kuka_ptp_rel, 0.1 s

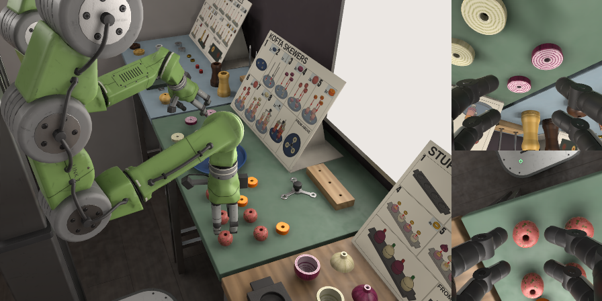R joints -12 -33 23 112 135 126 77, 294 -153 73, 0 0 -100, 34 94 0, 33, tips 18 -25 147, 18 24 146, -18 25 146, -18 -25 146. L joints 18 -32 26 100 147 74 93, 420 359 80, 44 35 -83, -62 78 0, 52, tips 18 34 147, 18 -34 147, -18 -34 146, -18 34 147. Torso joints 847. Base. Camera 11 -794 795, 33 73 -59, 91 -42 -1

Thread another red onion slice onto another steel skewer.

R: GRIP(33.8)
L: PTP_REL {A1 1.29, A2 -0.10, A3 -0.42, A4 -0.21, A5 0.76, A6 -1.08, A7 -0.38}
